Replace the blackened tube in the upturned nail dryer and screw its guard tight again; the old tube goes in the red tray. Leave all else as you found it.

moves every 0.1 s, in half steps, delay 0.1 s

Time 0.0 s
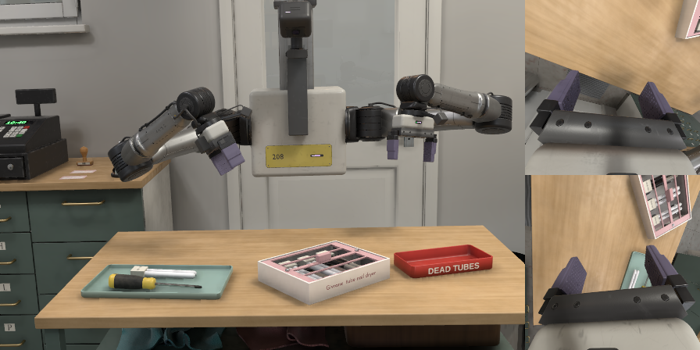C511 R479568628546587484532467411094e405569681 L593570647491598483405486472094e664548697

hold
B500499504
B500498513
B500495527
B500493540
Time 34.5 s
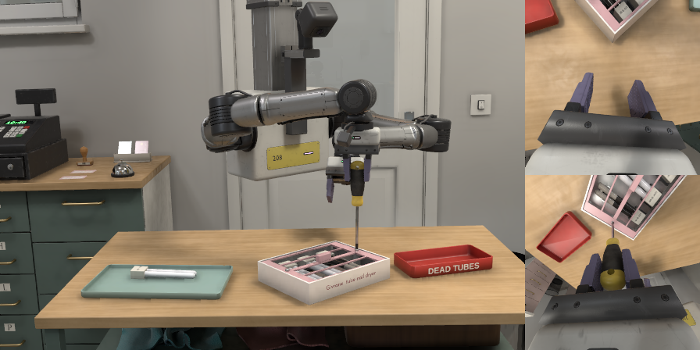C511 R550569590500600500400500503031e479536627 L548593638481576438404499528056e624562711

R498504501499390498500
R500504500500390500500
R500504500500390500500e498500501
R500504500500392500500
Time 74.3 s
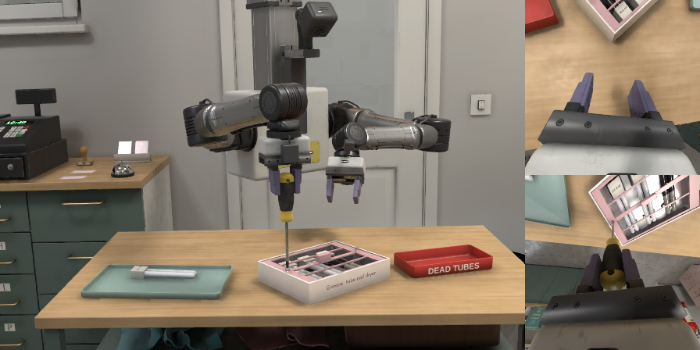C511 R509568560500600500600500507031e464540626 L548592638481576438404499528056e624562711

R499500502500604500500
R499500502499604498500
R499500502499604498500
R501500502500606500500
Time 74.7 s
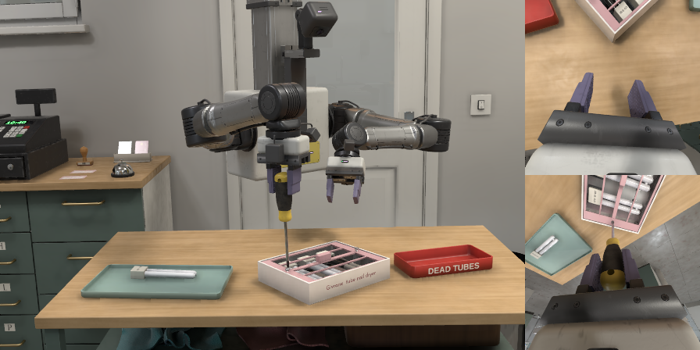C511 R509568561500600500575500434031e463540626 L548592638481576438404499528056e624562711

R501500502500606500500
R501500502500606500500e498490501
R500500500500604500500
R500498500500604500500
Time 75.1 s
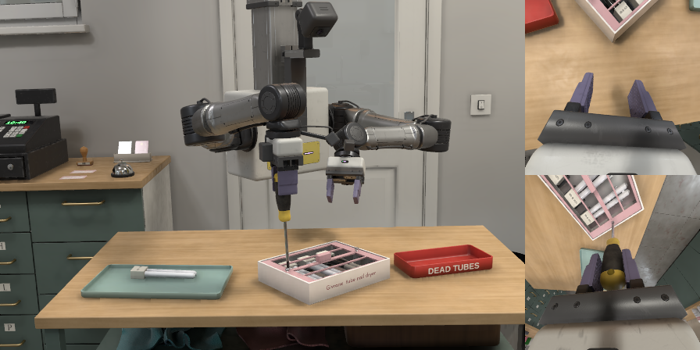C511 R509568561500600500497500400031e462539626 L548593638481576438404499528056e624562711

R502498501500606500500
R502498501500606500500
R502500501500604500500
R502500499500604500500
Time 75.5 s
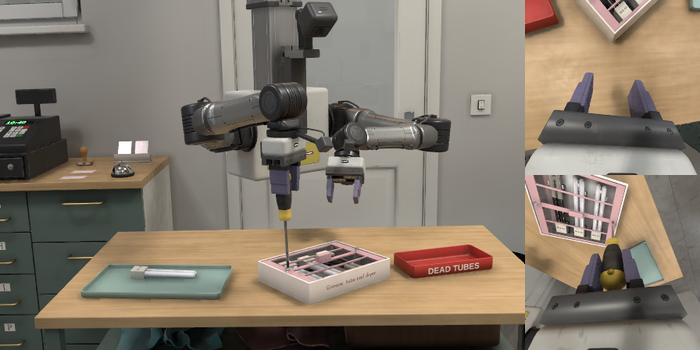C511 R509568561500600500433500426031e463539626 L548592638481576438404499528056e624562711

R502500499500604500500
R502500499500606500500
R502500499500606500500
R501498498500606500500
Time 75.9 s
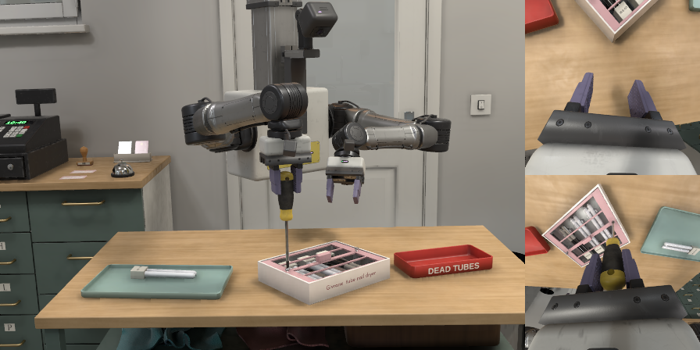C511 R510568561500600500400500495031e463539626 L548592638481576438404499528056e624562711

R501498498500604500500
R501500498500604500500
R501500498500606500500
R499500498500606500500
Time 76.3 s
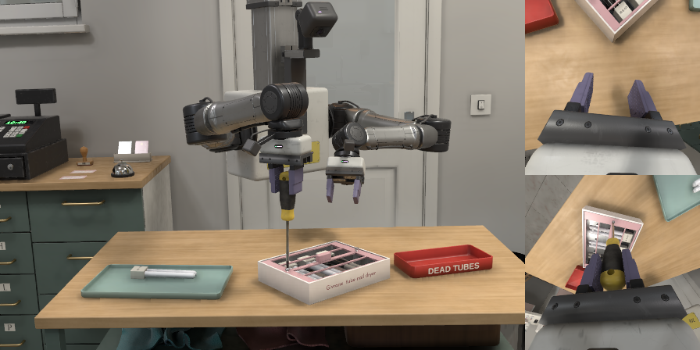C511 R510568560500600500426500568031e464539626 L548592638481576438404499528056e624562711

R499500498500598500500
R500506500500560500500
R500512500500514500500
R500510500500460500500
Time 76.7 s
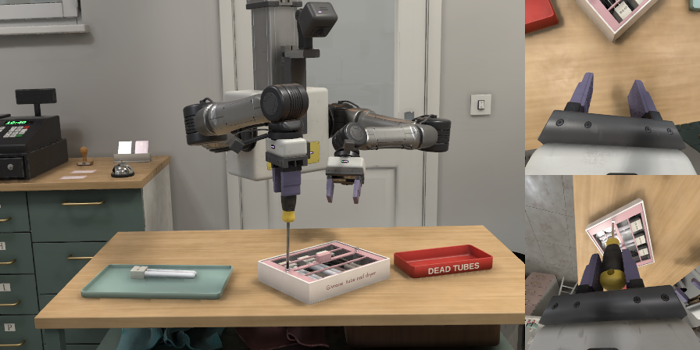C511 R510569560500600500463500593031e464540626 L548592638481576438404499528056e624562711

R500506500500416500500
R501506502500396500500
R501506502498390501500
R499506502498390499500
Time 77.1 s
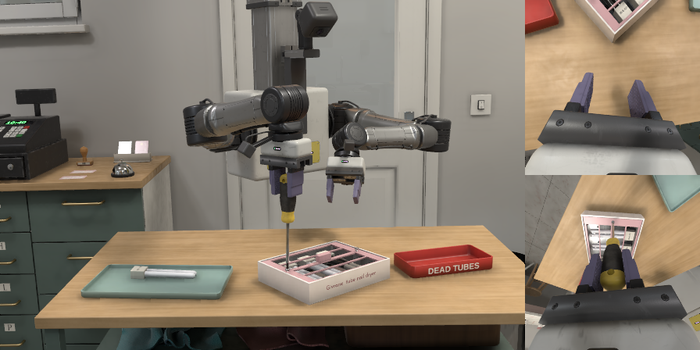C511 R510569561500600500412499547031e464540626 L548592638481576438404499528056e624562711

R499506502499392498500
R498506501500392500500
R498506501500390500500
R498506501499392498500e494496500
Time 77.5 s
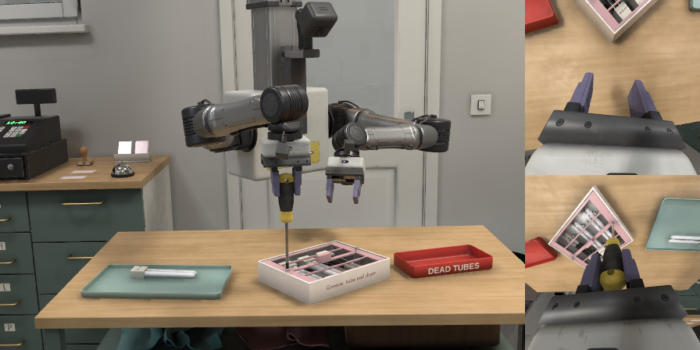C511 R510569561500600501408500460031e463541626 L548592638481576438404499528056e624562711

R498506501499390498500
R498506501499390498500
R498506501498390499500
R500506500499390498500
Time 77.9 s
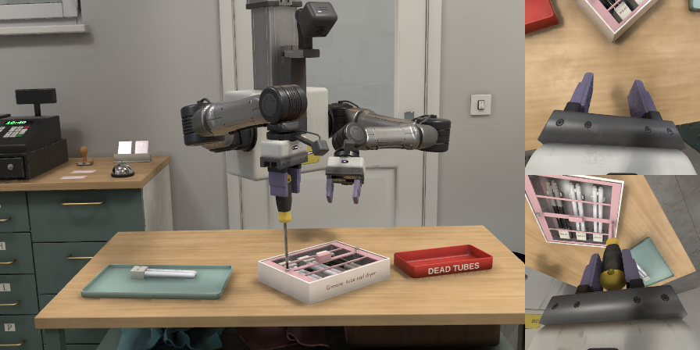C511 R509569561500600500466500406031e462540626 L548592638481576438404499528056e624562711

R499506498500392500500
R499506498500392500500
R499506498499392498500
R499506498499392498500
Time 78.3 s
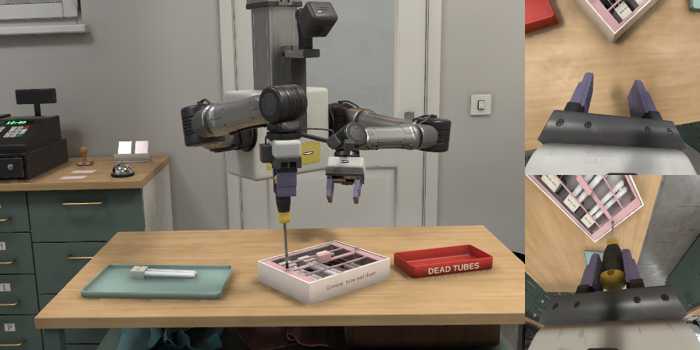C511 R509569561499600500543500410031e463540626 L548592638481576438404499528056e624562711

R499506498499390498500
R501506498499390498500
R501506498500392500500
R501506498500392500500
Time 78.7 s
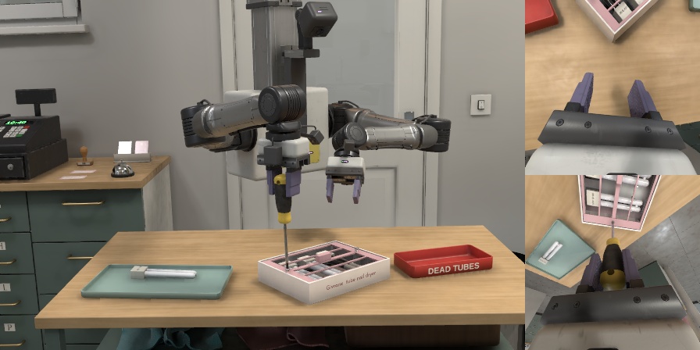C511 R509569560499600500591501460031e463541626 L548592638481576438404499528056e624562711

R501506498499390498500
R502506499499390498500
R502506499500398500500
R502506499500436500500
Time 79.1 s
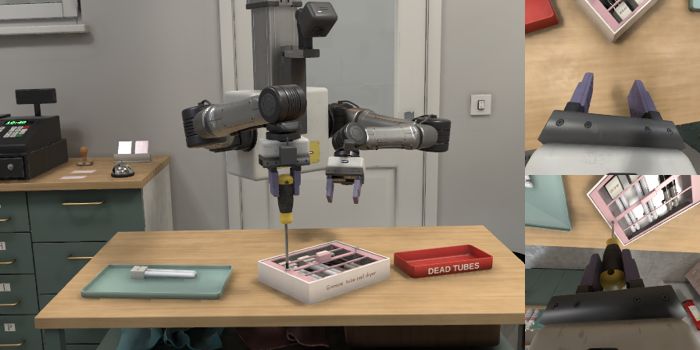C511 R509569560500600500591500542031e464541626 L548592638481576438404499528056e624562711

R500506500500476500500
hold
hold
R500498500
R500492500500506500500
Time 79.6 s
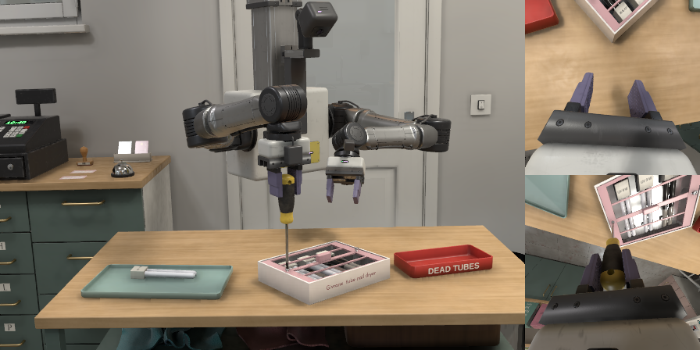C511 R509569560500600500589500545031e464541626 L548592638481576438404499528056e624562711

R501490502500544500500
R500494500500584500500
R498498501500602500500
R499500502500606500500
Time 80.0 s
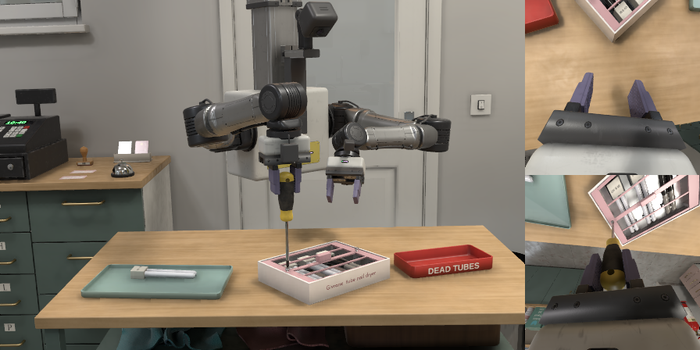C511 R509568560500600500600500495031e464540626 L548592638481576438404499528056e624562711

R499502502500608500500e492494502
R499500502500608500500
R499498502500606500500
R501500502500606500500
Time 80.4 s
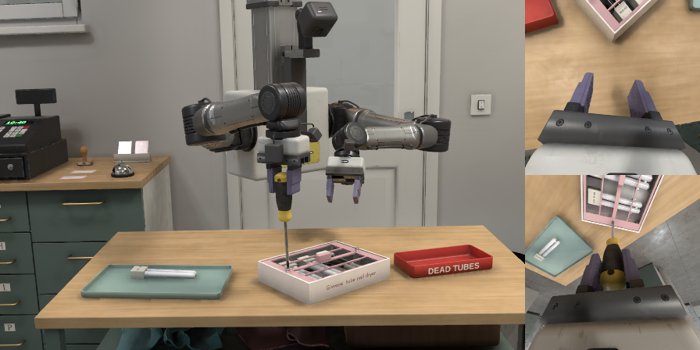C511 R509568561500600500573500431031e463539626 L548592638481576438404499528056e624562711

R501500502500606500500
R501500502500608500500
R500498500500608500500
R502500499500608500500
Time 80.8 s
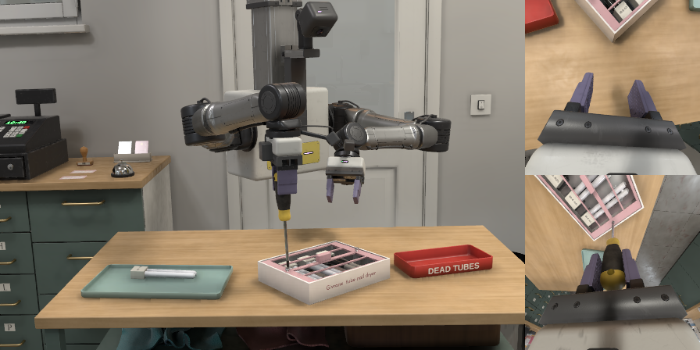C511 R509568561500600500501500400031e463540626 L548592638481576438404499528056e624562711

R502500501500606500500
R502500501500606500500
R502500499500606500500
R502500499500608500500
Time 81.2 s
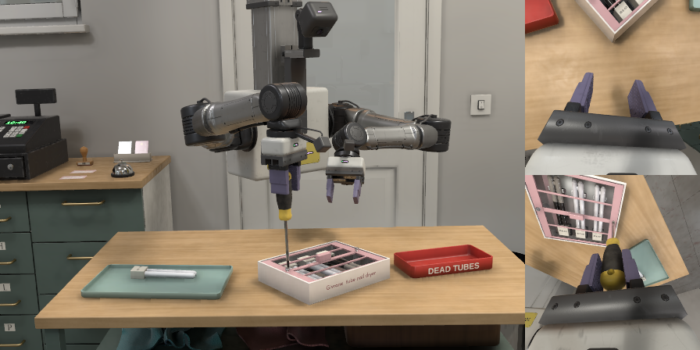C511 R510568561500600500422500437031e463540626 L548592638481576438404499528056e624562711

R502500499500608500500
R502500499500606500500
R501498498500606500500
R501498498500606500500
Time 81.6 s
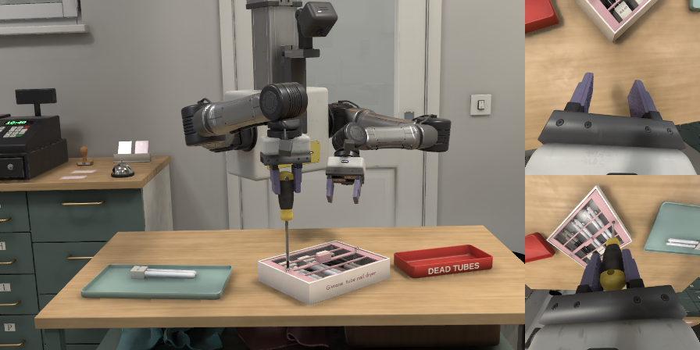C511 R510568561500600500400500503031e463540626 L548592638481576438404499528056e624562711

R501500498500608500500e504492501
R502500499500606500500
R499498498500606500500
R499500498500600500500
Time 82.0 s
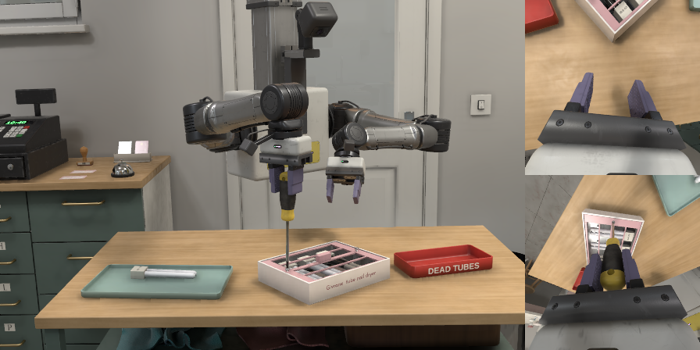C511 R510568561500600500433500574031e464539626 L548593638481576438404499528056e624562711

R499506498500562500500
R500512500500516500500
R501510502500460500500
R500506500500414500500
